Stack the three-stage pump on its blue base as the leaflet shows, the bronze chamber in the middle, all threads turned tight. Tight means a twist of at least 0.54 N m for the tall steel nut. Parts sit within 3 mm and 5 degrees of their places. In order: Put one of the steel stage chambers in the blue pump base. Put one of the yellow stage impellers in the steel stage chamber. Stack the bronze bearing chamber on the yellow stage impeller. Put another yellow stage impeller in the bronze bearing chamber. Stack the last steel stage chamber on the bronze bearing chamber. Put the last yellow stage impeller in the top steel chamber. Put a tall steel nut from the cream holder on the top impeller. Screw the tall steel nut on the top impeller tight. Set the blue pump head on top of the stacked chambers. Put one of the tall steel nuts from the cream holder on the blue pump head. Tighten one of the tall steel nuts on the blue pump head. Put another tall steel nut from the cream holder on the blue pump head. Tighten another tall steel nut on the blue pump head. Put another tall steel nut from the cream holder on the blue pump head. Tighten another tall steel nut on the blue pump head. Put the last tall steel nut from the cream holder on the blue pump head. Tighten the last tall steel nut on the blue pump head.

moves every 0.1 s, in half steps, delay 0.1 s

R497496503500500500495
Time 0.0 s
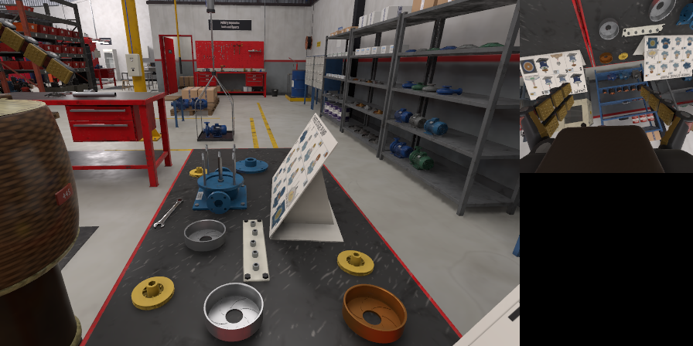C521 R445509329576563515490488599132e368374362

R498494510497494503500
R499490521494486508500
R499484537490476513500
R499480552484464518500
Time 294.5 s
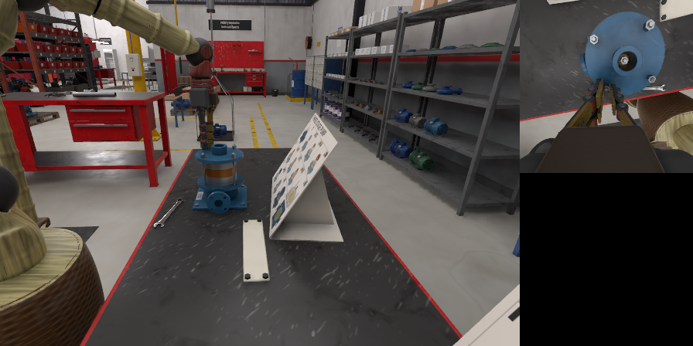C521 R456565482500600500490500401012e383464413

hold
hold
hold
R500496497500502500500
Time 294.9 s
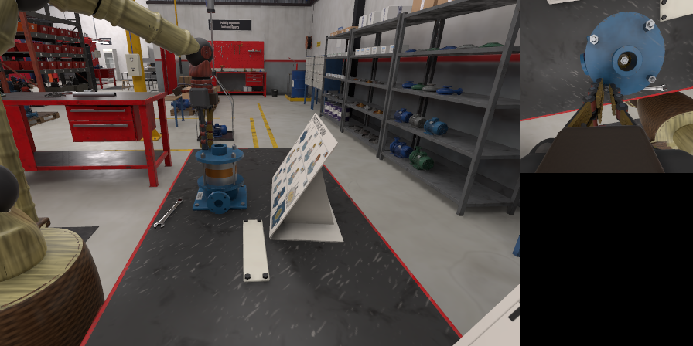C521 R456565482500600500490500401012e383464413

R509496495502512499500
R519496492502522499500
R525496490500528500500
R530496486500528497500
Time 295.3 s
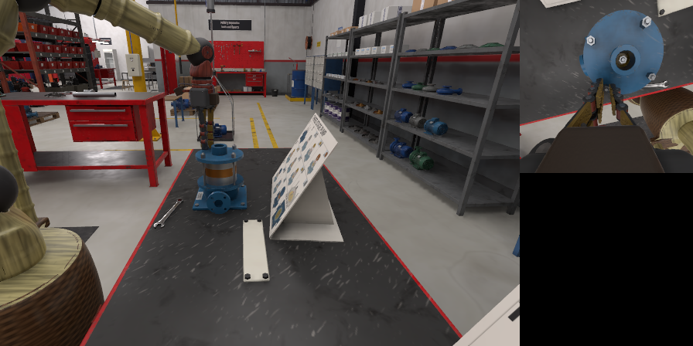C521 R456565482499600500481500402012e384465414

R528496487502520496500
hold
hold
R528494487499518493500
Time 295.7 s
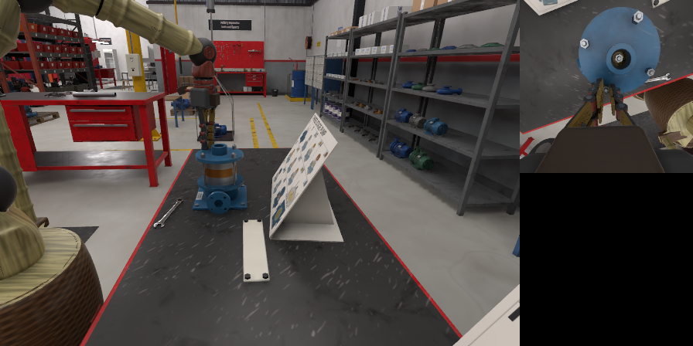C521 R457566482497600501472500404011e385465414

R530494483499534493500
R529494482499542493500
R529494479496540493500
R529494479496528493500
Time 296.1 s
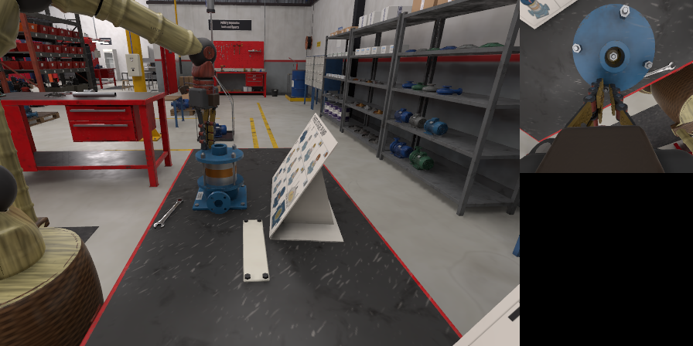C521 R457566482497600502454500411011e385465414

hold
hold
R526494478496516493500
R525494477496524493500
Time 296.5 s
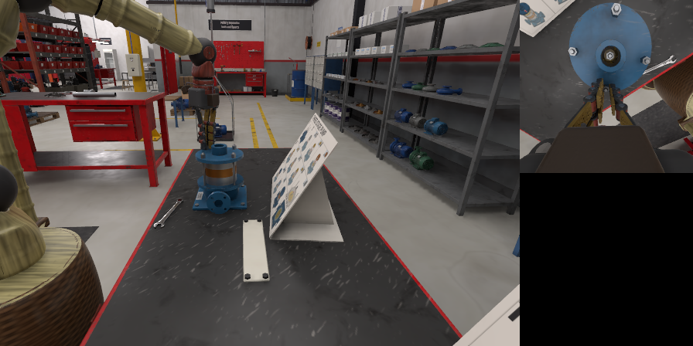C521 R456566482497600502447500415011e385465413

hold
R525494477
hold
hold
R511494488
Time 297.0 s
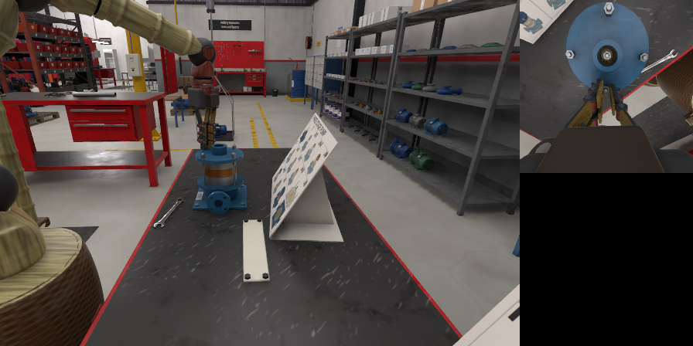C521 R456566482497600502441500419011e384465413

R500494497496506493511
R497494500
hold
R500494497497504497500
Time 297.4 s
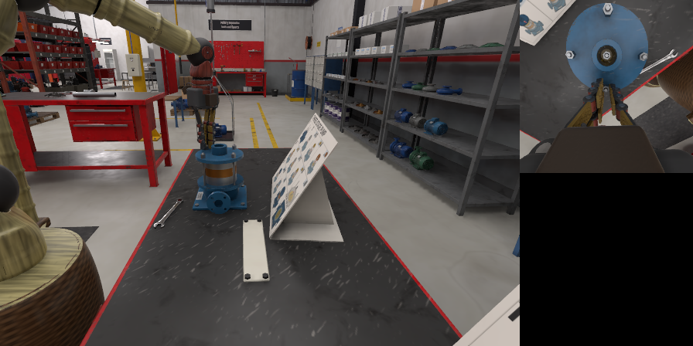C521 R456566482499600501440500420013e383464413

hold
hold
hold
hold
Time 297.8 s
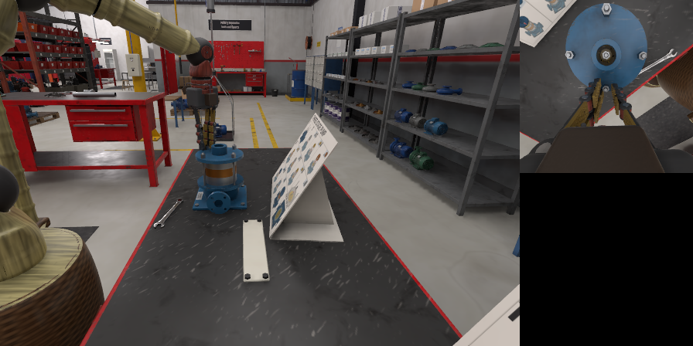C521 R456565482499600500439500421021e383464413

R500478497
R502460493
R515452480500490500500
R532456463500480500500
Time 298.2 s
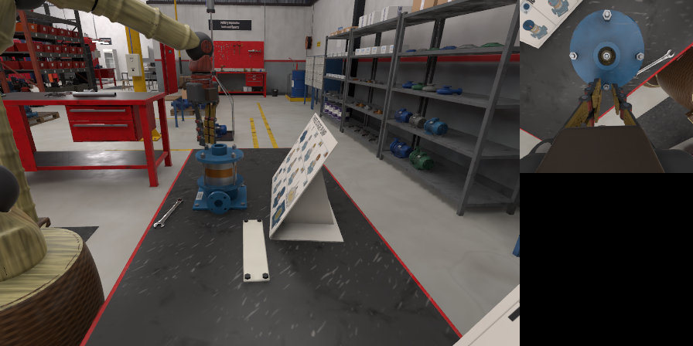C521 R457561481500600500440500420022e382464412

R555472447500470500500
R569488436499462498500
R575498431499458498500
R570498434499460498500
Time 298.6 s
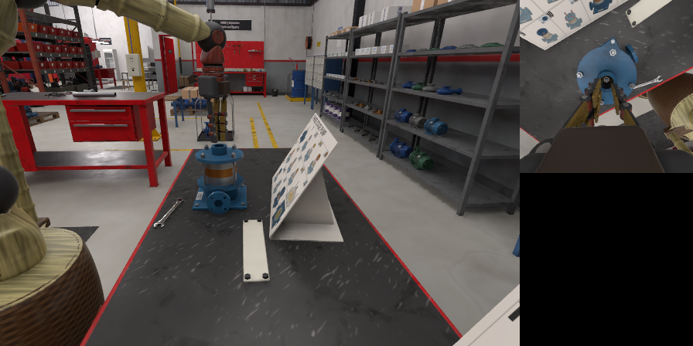C521 R469556470500600500460500408022e385464410

R554510446499468498500
R536522462499478498500
R518526480
R505526493
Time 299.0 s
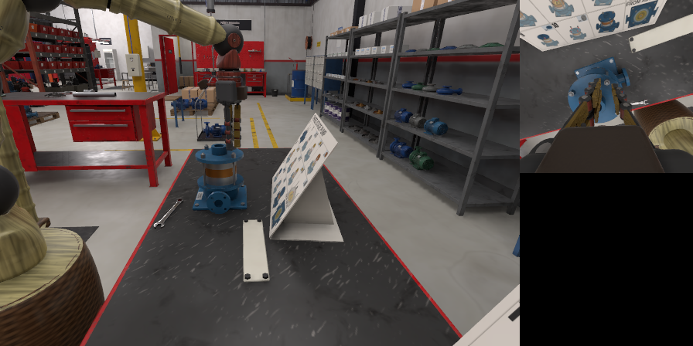C521 R480560461499600501480501402022e392465409

R497524497
R496520498
hold
hold
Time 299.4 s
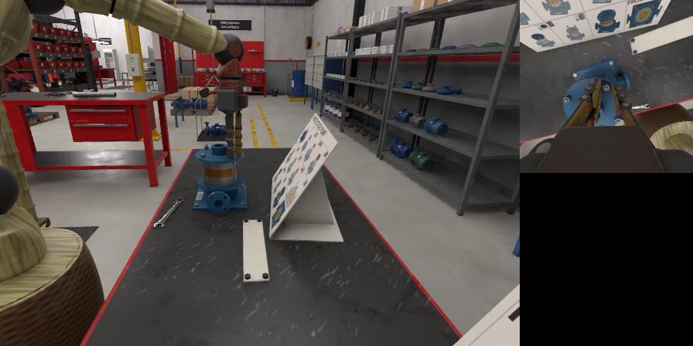C521 R481565461500600500480500402022e393466409

hold
hold
R499498498500498500497
R500500497500498500478
hold
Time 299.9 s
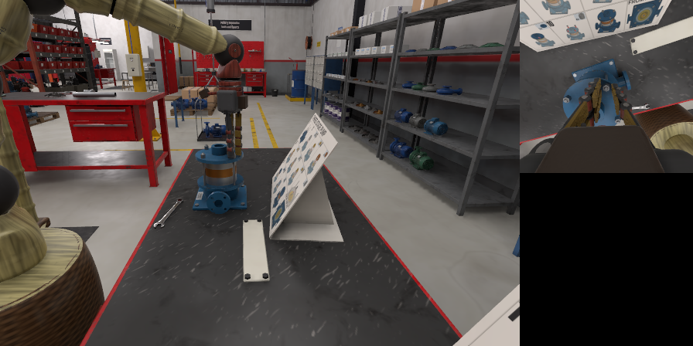C521 R481565461500600500481500402022e393466409

hold
hold
hold
hold
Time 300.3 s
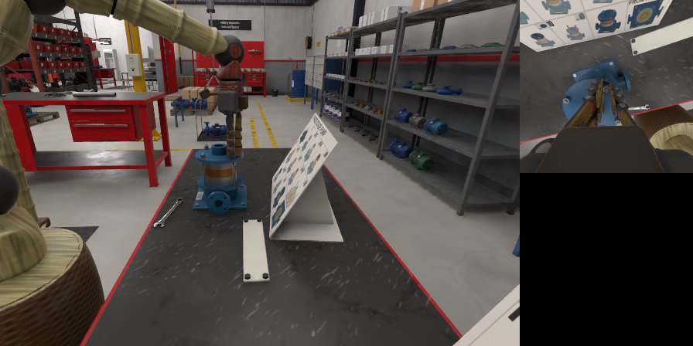C521 R481565461500600500481500402013e393467410

hold
hold
hold
hold
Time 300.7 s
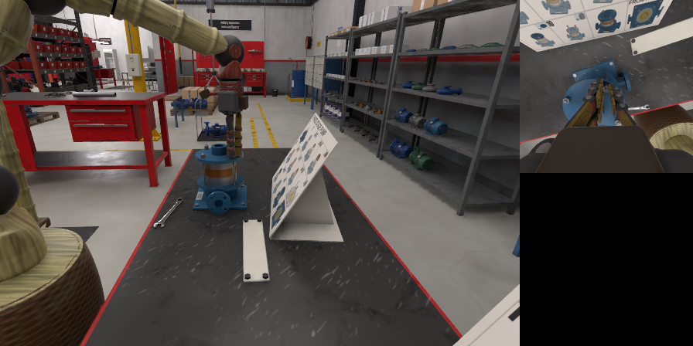C521 R481565461500600500481500402012e393467409

hold
R506496495500510500500
R516496492500520500500
R522496489502526499500
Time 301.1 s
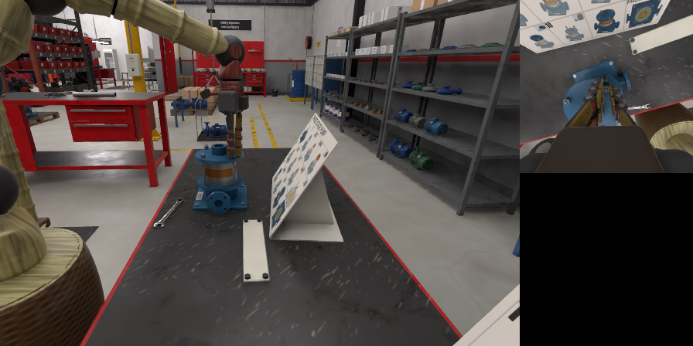C521 R481565461499600500477500403011e394467410

R525496487500528497500
R525496487499520496500
hold
hold
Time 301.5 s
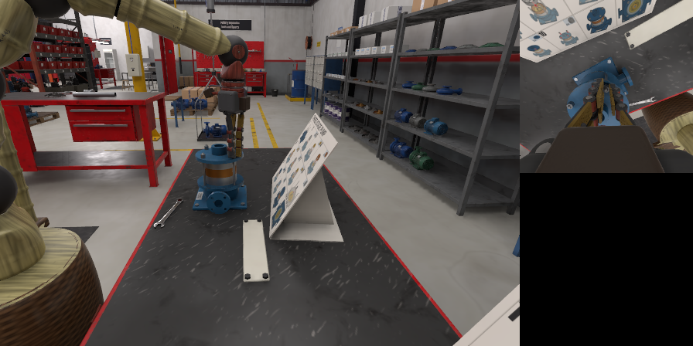C521 R481565460497600501465500406010e396468410

R527496486498516491500
R529496482498528491500
R528496480498534491500
R528496477496536493500
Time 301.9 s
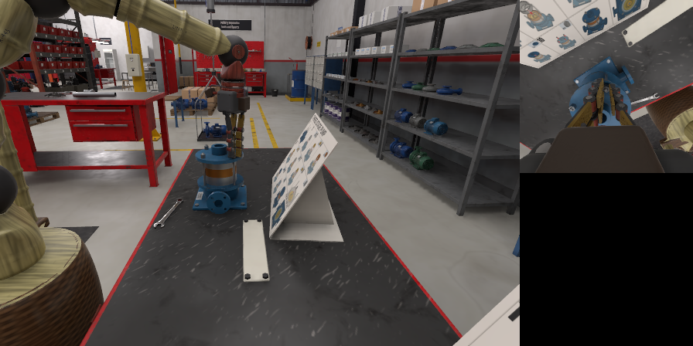C521 R481565460497600501452500412010e396468410

R527496476496536493500
R527496476496534493500
R525496474496524493500
hold
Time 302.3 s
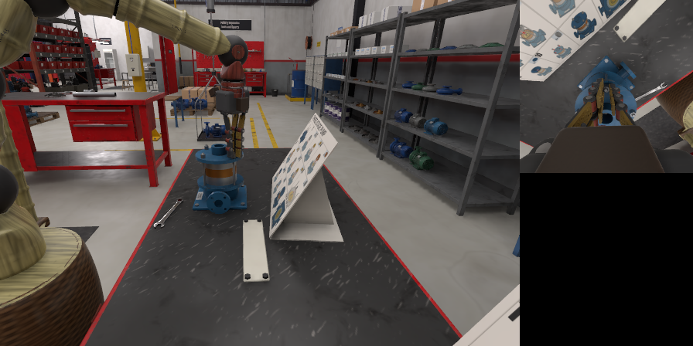C521 R481566460497600502438500422010e396468409

hold
R511496488
R499496498494506492511
R497496500
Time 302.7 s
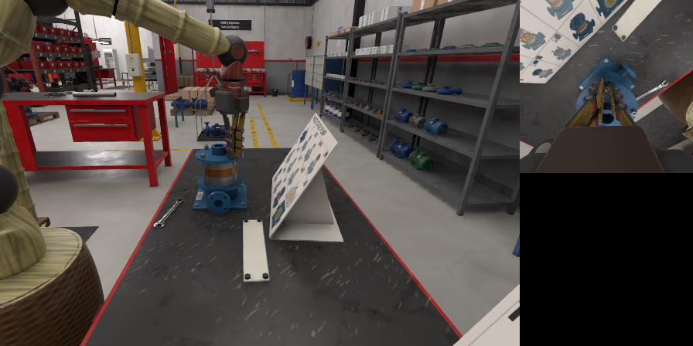C521 R481566460497600502436500423010e395467409

hold
hold
R499496496
R500496497
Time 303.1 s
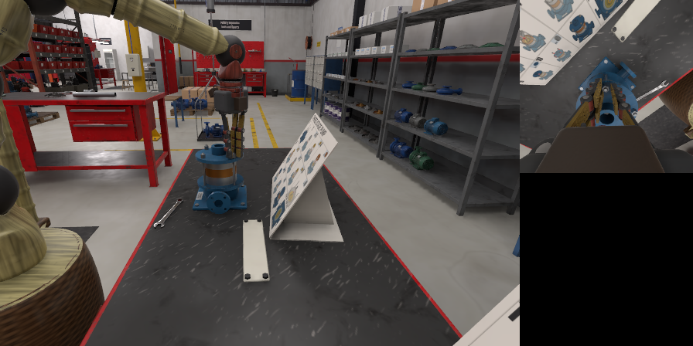C521 R481565460499600501435500424021e394467409

hold
hold
hold
hold
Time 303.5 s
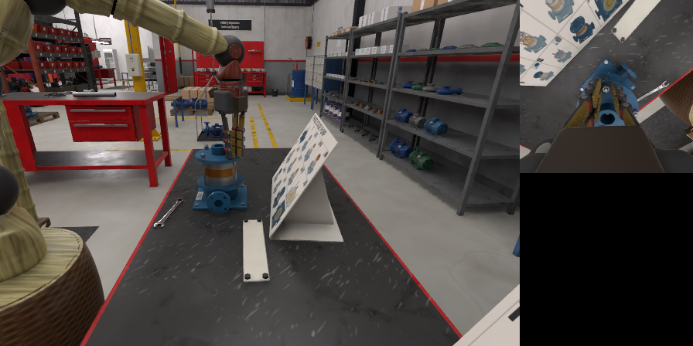C521 R481565461500600500435500424022e393467410

hold
R499478498
R493460498
R471452496502494499500
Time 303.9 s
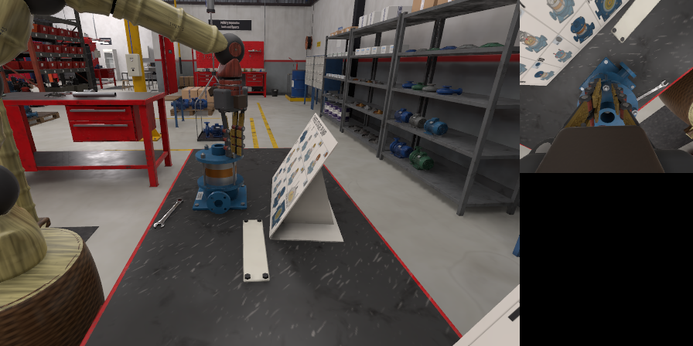C521 R481563461500600500435500424022e393466409

R444458494500488500500
R418472492500482500500
R407490494500480500500
R420510494500482500500
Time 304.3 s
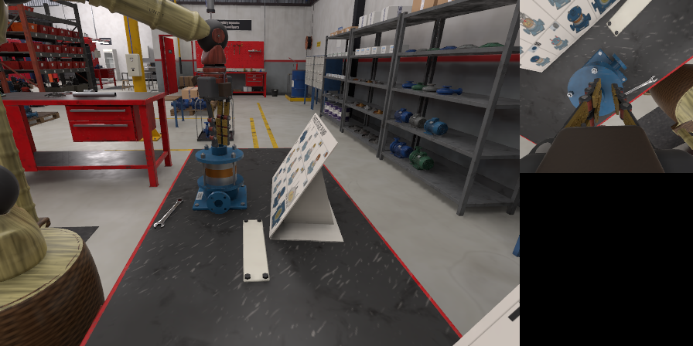C521 R468556460501600500442501418022e383462405

R442522496500488503500
R472530497500494503500
R492530499
R499524498
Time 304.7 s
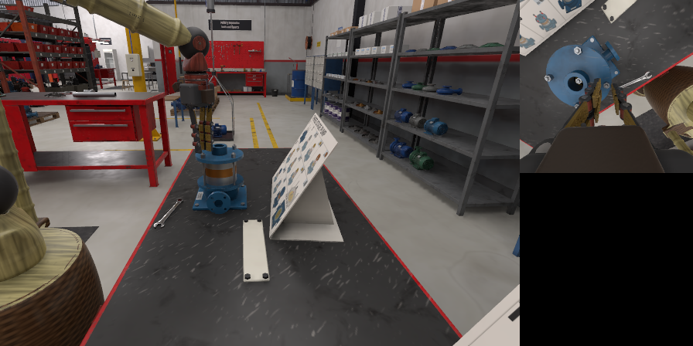C521 R458562459500600500449500414022e375460402

R497518497
R497508497
hold
hold
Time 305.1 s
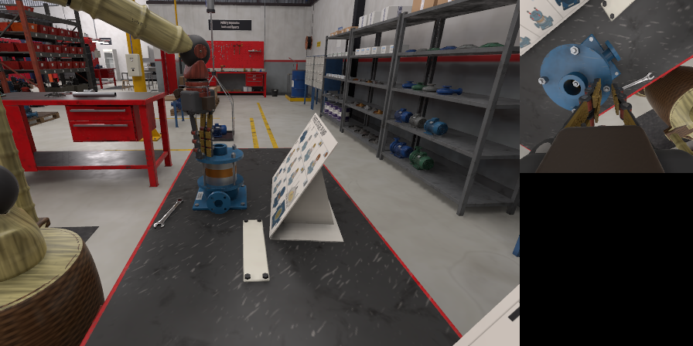C521 R458565459500600500449500414022e376461402

R497498497500498500500
R499498496500498500478
hold
R497496497
hold
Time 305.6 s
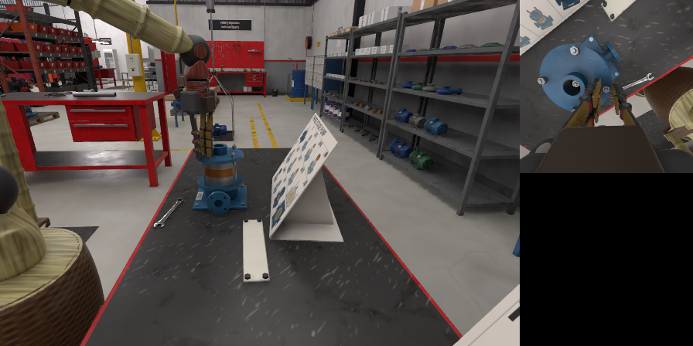C521 R458566459500600500449500414022e377461402

hold
hold
hold
hold
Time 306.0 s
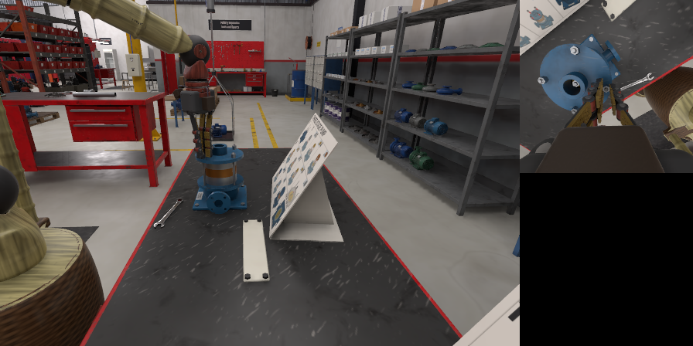C521 R458566459500600500450500414012e376461402

hold
hold
R499498496
R507496489500510500500
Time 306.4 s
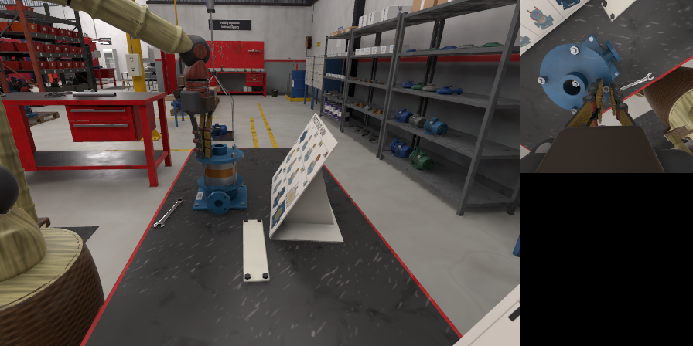C521 R458566459500600500450500414012e376461402

R514496483500520500500
R519496479500528500500
R524496475497528497500
R524496475496520495500
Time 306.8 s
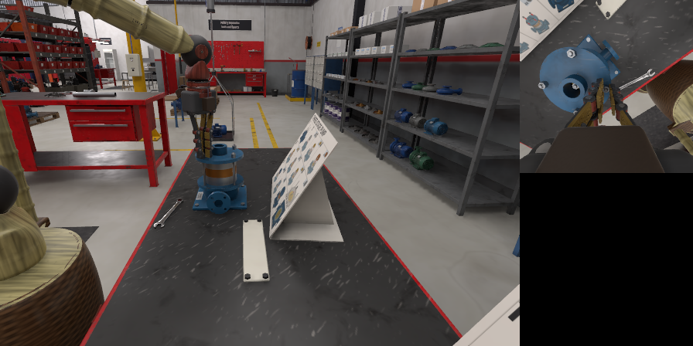C521 R458566459498600501441500419011e377461402

hold
hold
R510496490
R499496498495506494511
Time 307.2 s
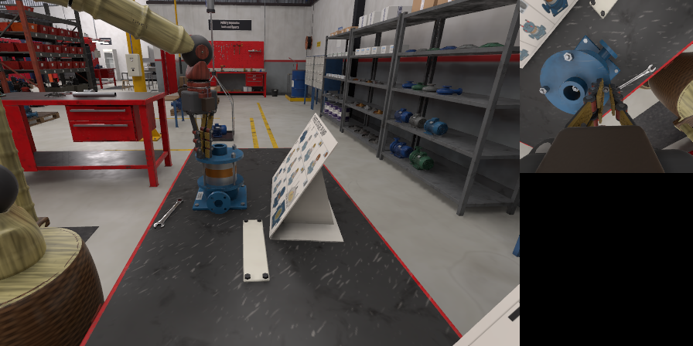C521 R458566459497600502436500423010e378461402

R497496500
hold
hold
hold
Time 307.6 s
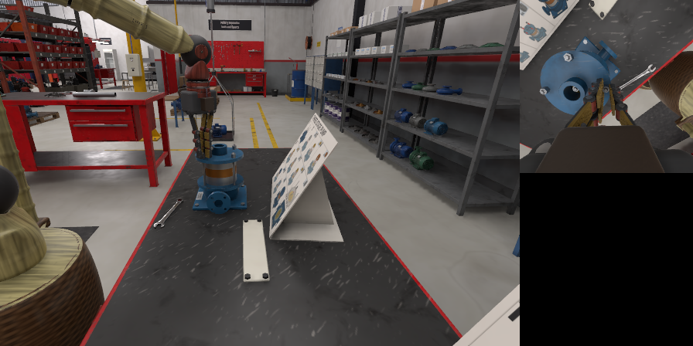C521 R458566459499600501435500424011e377461402

R500496497
hold
hold
hold
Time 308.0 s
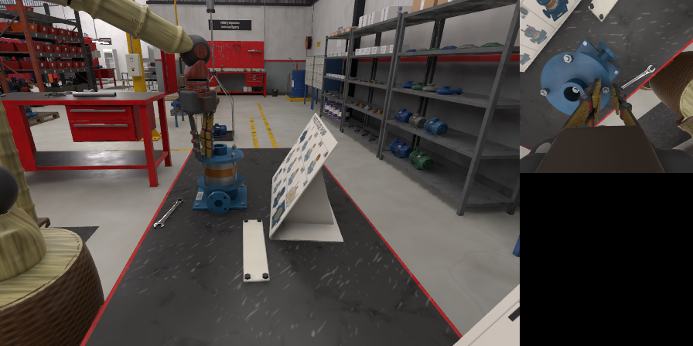C521 R458566459500600500434500425022e377461402

hold
hold
R497480497
R500462500502498499500
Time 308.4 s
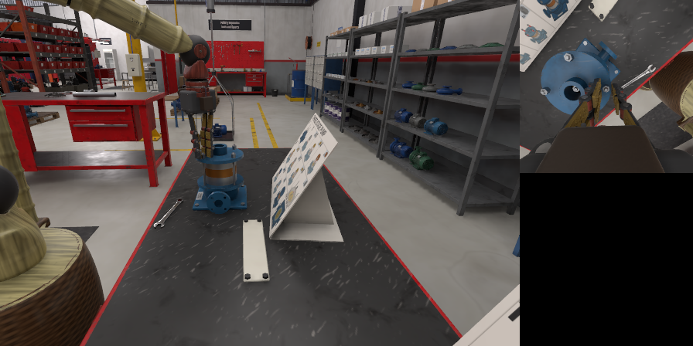C521 R458565459500600500434500425022e376461402

R516450516502490499500
R532454533500478500500
R551472556498466501500
R563490567500458500500
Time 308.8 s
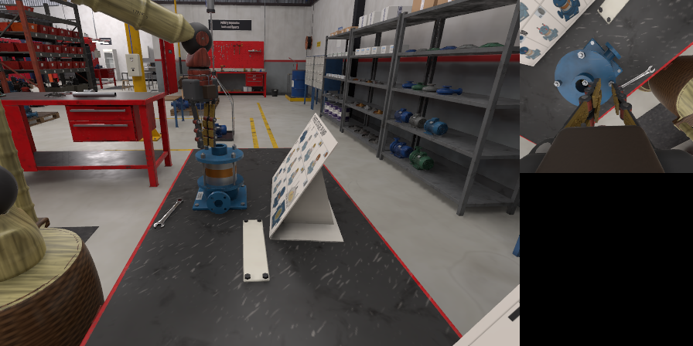C521 R461557463501600500440501420022e378461404

R567498572500456500500
R561498569500458500500
R549508556502466499500
R533522537502476499500
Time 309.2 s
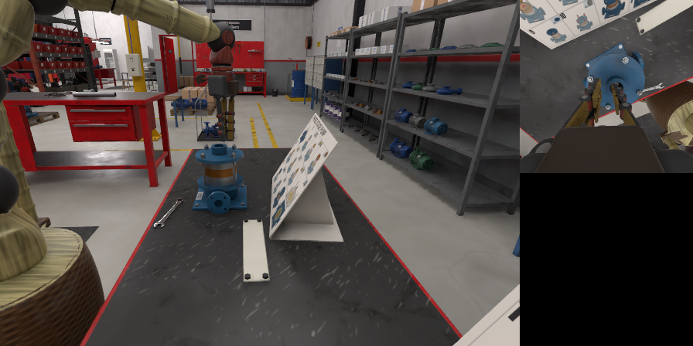C521 R476556479499600499470499405022e395468418

R517528517502486499500
R505526503
R497522497
R497518497
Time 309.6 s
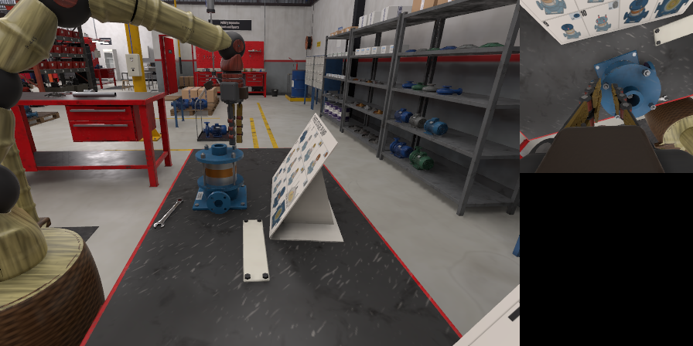C521 R480562483499600500478499402022e398471420

R499510498
hold
hold
hold
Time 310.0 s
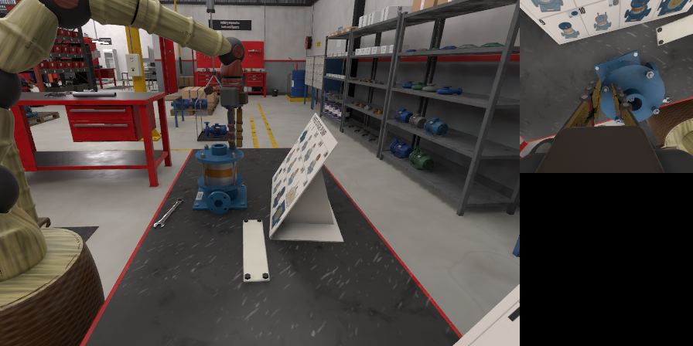C521 R480565483500600500478500402022e398471421

R494496499
R493498501502500499478
hold
hold
hold
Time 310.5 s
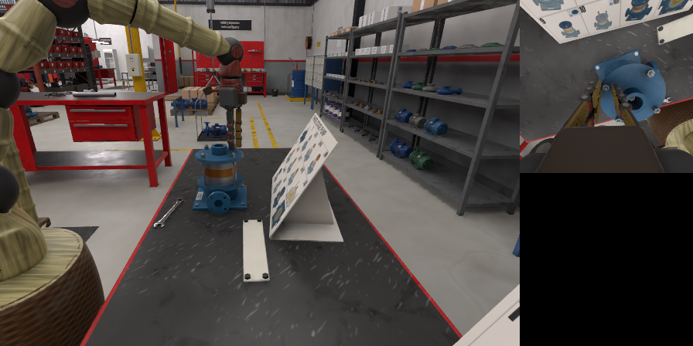C521 R479565483500600500478500402022e397471420

hold
hold
hold
hold
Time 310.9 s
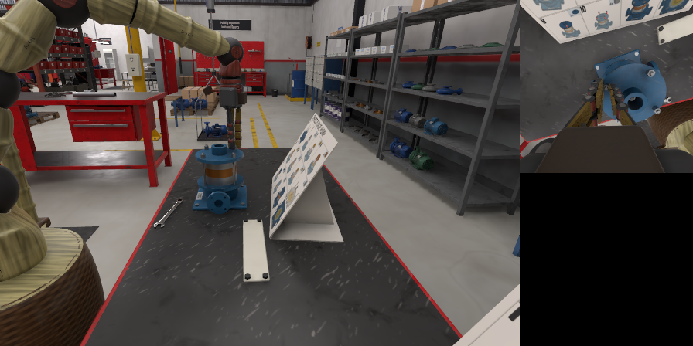C521 R479565484500600501478501402012e397471420

hold
hold
R500496497500502500500
R508496494500510500500
